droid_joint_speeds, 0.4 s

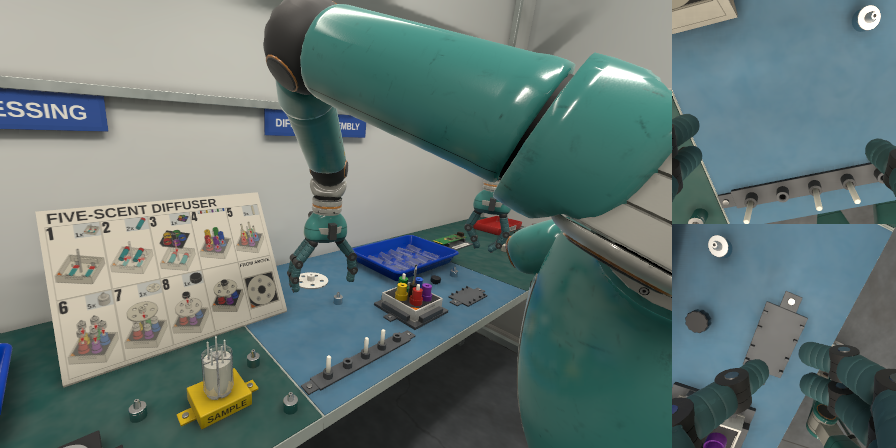R joints 90 87 -90 116 -83 73 21, 395 -331 149, 0 1 -100, -91 -42 0, 19, tips 0 -19 146, 12 18 147, -12 18 147. L joints 116 41 -121 86 -59 55 -57, 507 127 123, 1 0 -100, -29 -96 -1, 109, tips 0 63 146, 12 -63 147, -12 -63 147. Torso joints 485. Base. Camera 2 522 436, 74 -61 -28, -63 -78 5

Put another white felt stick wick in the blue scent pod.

[0.00, 0.00, 0.00, 0.00, 0.00, 0.00, 0.00, 0.85, 0.000, 0.000, 0.000, 0.000, 0.000, 0.000, 0.000, 0.000, 0.000, 0.03, 0.12, -0.06, 0.28, -0.16, -0.10, -0.04, 0.33, 0.000, -0.019, 0.001, 0.000, 0.036, 0.000, 0.000, 0.040, 0.001, 0.000, 0.000, 0.000, 0.000]
